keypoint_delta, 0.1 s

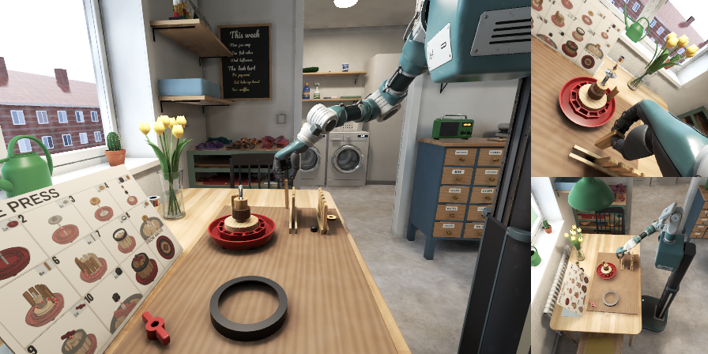R 65 211 790, -1 100 -1, -98 -1 18, 4, tips 15 37 124, 23 56 126, 7 56 125, -10 40 59, -21 40 54. Base. Camera 1136, 0 24 97, 100 1 0

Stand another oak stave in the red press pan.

R456470493494499501504499503t504528488i497484494m499487493r500501498l500501499 B500500500
